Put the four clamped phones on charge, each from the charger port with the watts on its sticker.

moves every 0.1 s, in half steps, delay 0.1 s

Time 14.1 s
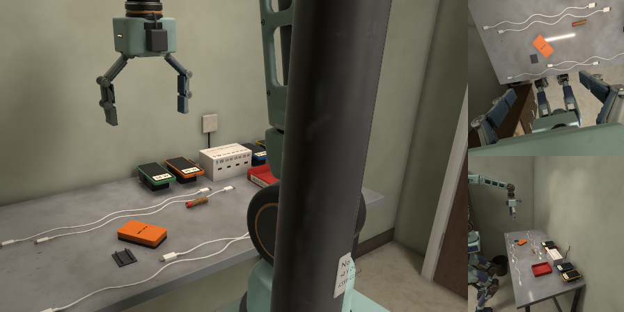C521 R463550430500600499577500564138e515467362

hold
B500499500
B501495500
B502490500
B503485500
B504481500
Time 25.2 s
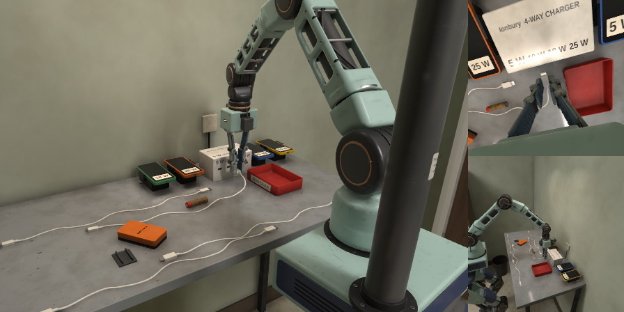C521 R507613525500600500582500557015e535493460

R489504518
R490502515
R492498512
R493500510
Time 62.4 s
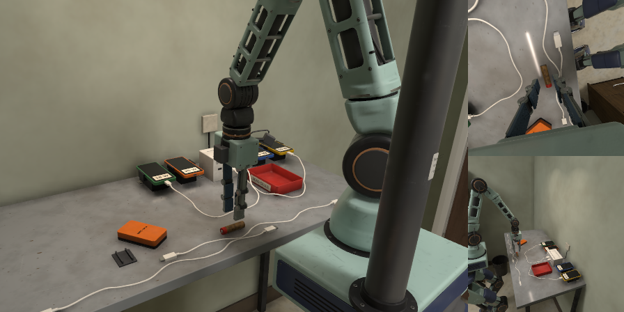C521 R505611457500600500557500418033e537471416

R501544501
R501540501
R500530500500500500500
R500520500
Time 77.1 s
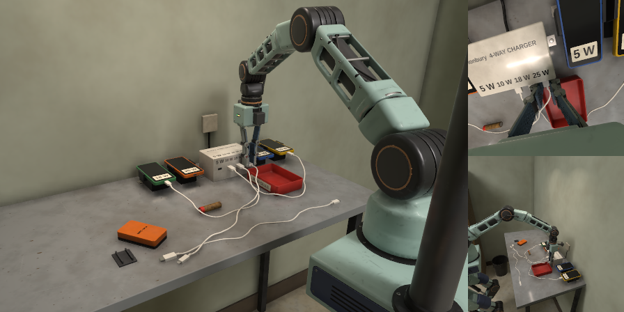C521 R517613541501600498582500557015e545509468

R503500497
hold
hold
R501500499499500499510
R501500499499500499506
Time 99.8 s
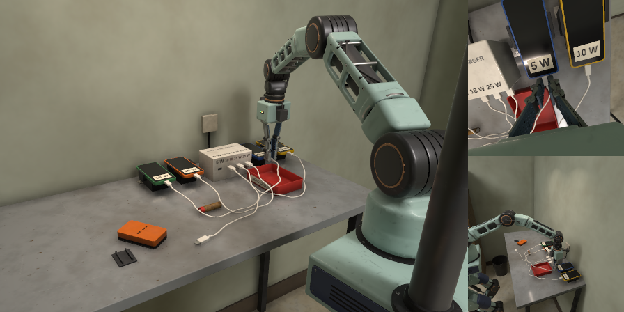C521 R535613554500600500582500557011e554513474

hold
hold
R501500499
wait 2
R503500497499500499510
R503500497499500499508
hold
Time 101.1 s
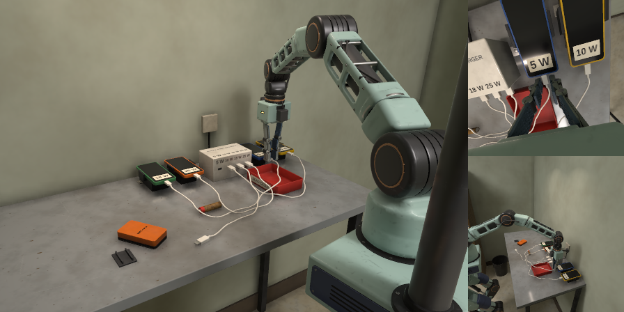C521 R536613554500600500582500558019e554513474

R497448467500480500500
R486450444500468500500
R473464427500462500500
R465484415500460500500
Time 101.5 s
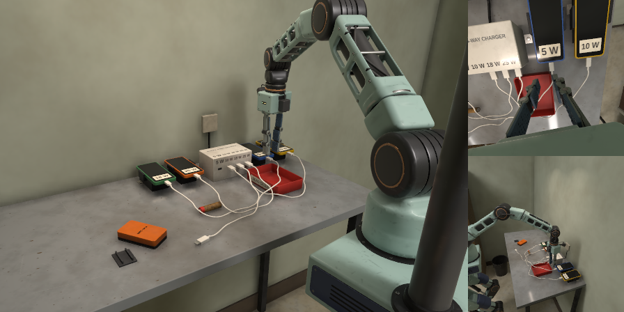C521 R534603545500600500571500571031e556503468

R462498415499462499500
R461502414499462499500
R459502412497460500500
R459502412497460500500
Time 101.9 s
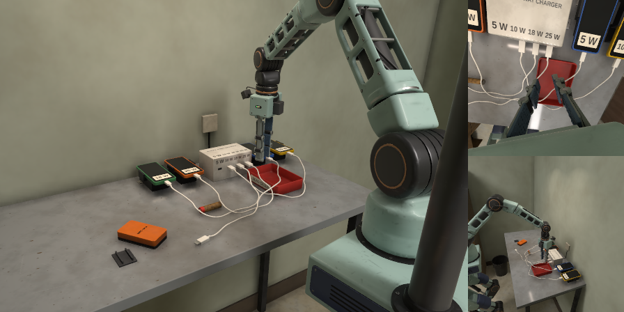C521 R526602526500600501547499588031e555491456

R461502414500462500500
R461502414500462500500
R459502412497460500500
R458504414497460500500
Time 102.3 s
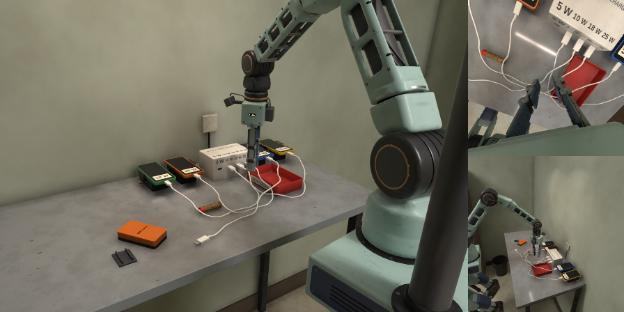C521 R517603507500600501519499598031e555484447

R459502415500462500500
R461502414500462500500
R459502412497462500500
R461502414497462500500
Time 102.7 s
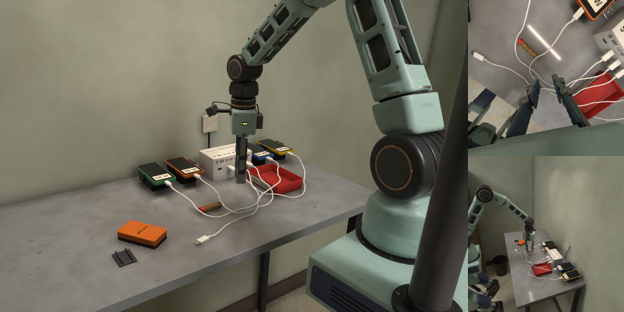C521 R508603488500600501490499599031e554479439

R461502414500462500500
R459502412500460500500
R459502415497462500500
R461504414497462500500
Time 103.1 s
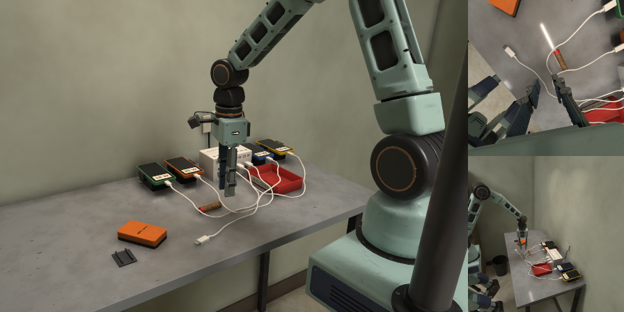C521 R499604470500600501461500592031e553476432

R461508411499460501500
R463512417500462500500
R466522428500466500500
R474532442499472501500
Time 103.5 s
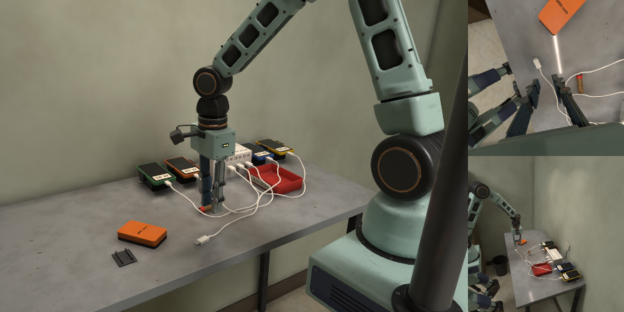C521 R491606452500600501436500577031e550475427

R486532467499480501500
R492524483497486500500
R497512494
R499504499500498500500
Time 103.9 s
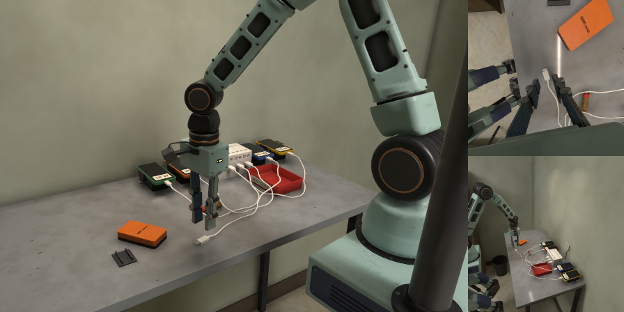C521 R488612445500600500426501567031e545478429

hold
hold
R501500501
hold
hold
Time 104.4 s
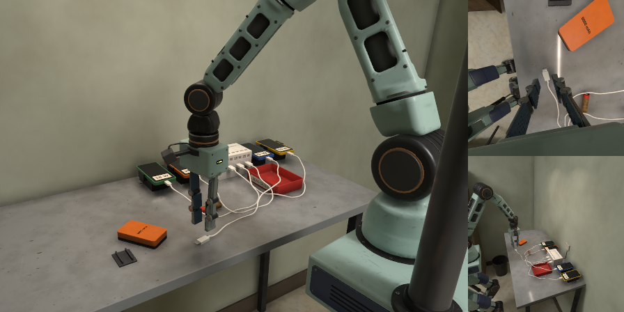C521 R488612445500600500426500567032e545478429

hold
R500518500500500500494
R501536501
R501544501
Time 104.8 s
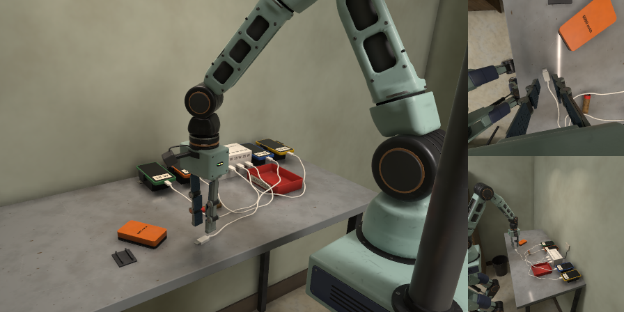C521 R488615445500600500426501567030e544478430

R501540501
R501530501
R500518500
R500508500
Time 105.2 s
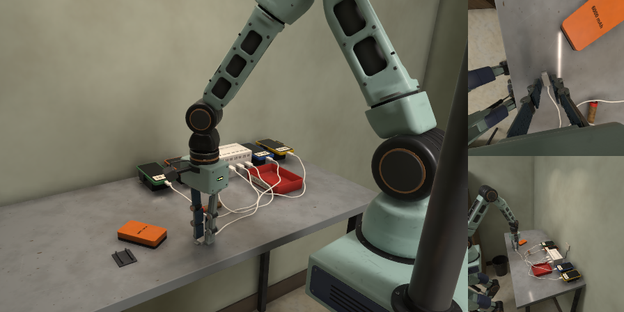C521 R488622446501600500426501567025e539482433

R500502500
hold
R500500500501500501474
hold
R500500500500500500500
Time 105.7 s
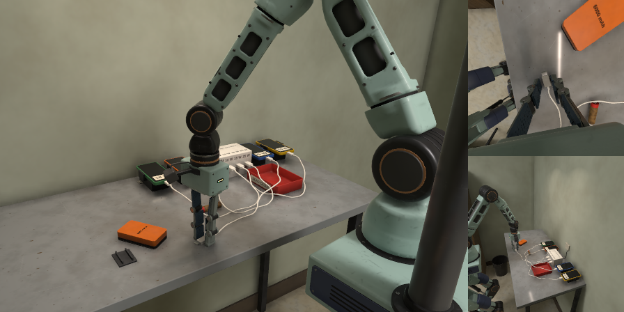C521 R488623445500600500426500567023e539482433

hold
hold
hold
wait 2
R500486503500504500500
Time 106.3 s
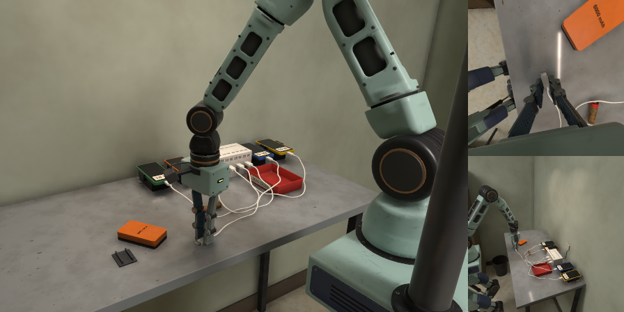C521 R488623445500600500426500567015e539482433

R501468507500510500500
R502450511500520500500
R502444517500530500500
R505444528500538500500
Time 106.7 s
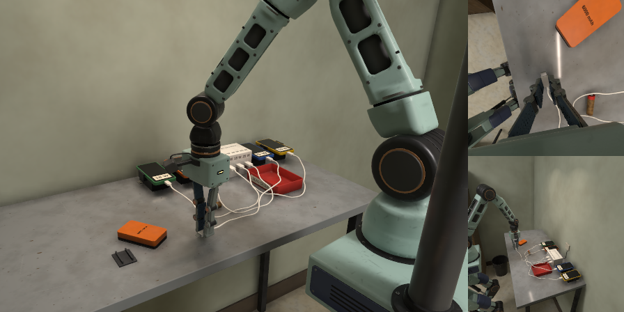C521 R489615447500600500434500575015e544478429

R510452540499540499500
R512466551499538499500
R512478560500538500500
R512490563500538500500
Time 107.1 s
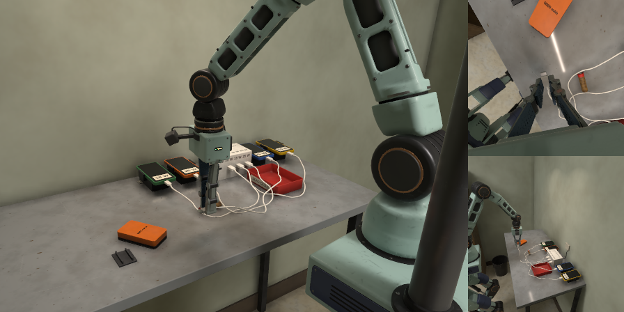C521 R490606455500600500455500589015e548476428

R513496564500538500500
R515500566500538500500
R515500566503538500500
R513500564503538500500
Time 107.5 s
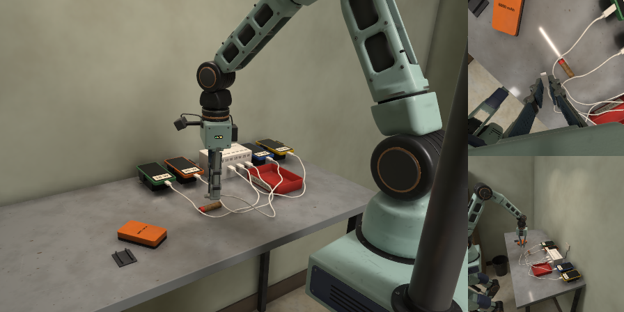C521 R493605469500600499483501598015e548478432

R513498564500538500500
R513498564500538500500
R513500564500538500500
R513498564503538500500
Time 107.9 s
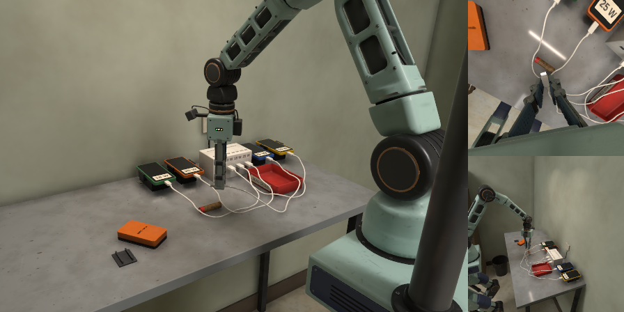C521 R496604483500600500512500599015e547480437

R513500564501538501500
R513500564500538500500
R513500564500538500500
R513500564500538500500
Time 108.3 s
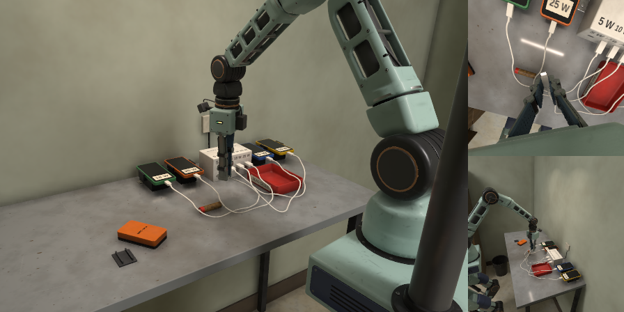C521 R499604497500600500540500592015e546484442

R513500564501538499500
R509506563503538500500
R505514561501538501500
R501522551501532501500
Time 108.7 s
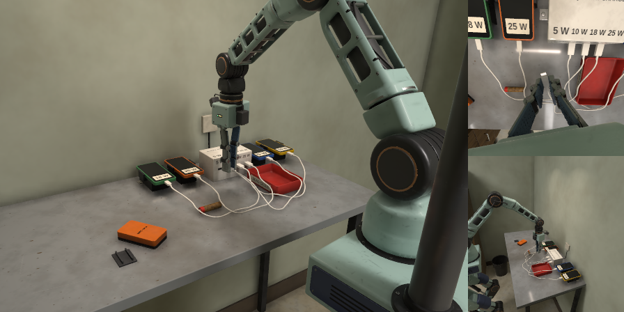C521 R502605510500600500565500576015e543489448

R494526541500528500500
R492524527501522499500
R491522519503518500500
R492518512501510501500
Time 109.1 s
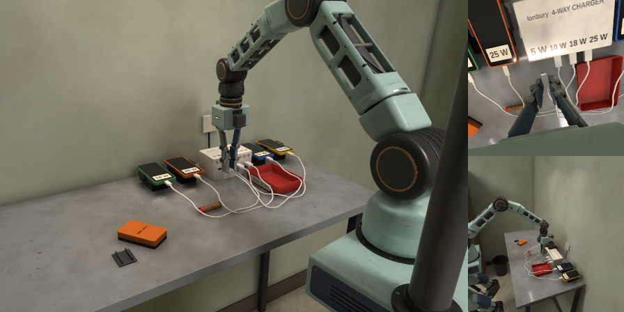C521 R501610519501600500579500561015e540496454

R494514508
hold
R499502501
hold
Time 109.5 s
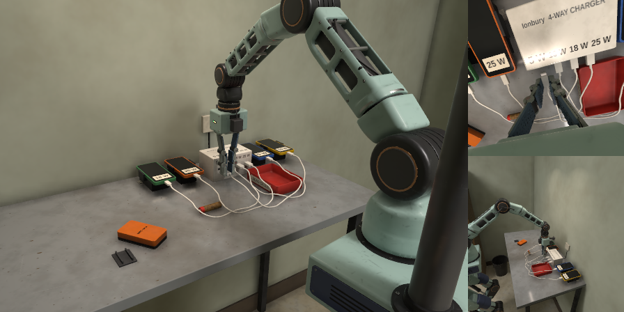C521 R500613522500600500582500557015e538499456

hold
hold
R498502504
R497504508
R492504512
